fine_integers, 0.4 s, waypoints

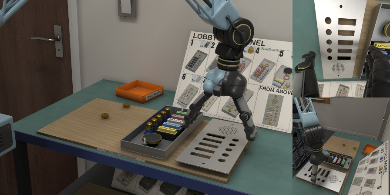R 608 -472 78, 0 6 -100, 1 100 6, 152, tips 0 -92 176, 30 90 178, 0 90 178, -30 91 178. Camera -432 -747 557, 84 41 -35, 44 -90 1
60806,-47152,7752,-234,-31398,-969,15230,0,-9237,17584,3034,9038,17830,0,9038,17800,-3034,9076,17808

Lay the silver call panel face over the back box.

60787,-47755,7631,-236,-31396,-234,15207,0,-9334,17551,3034,9034,17834,0,8992,17858,-3034,9082,17807
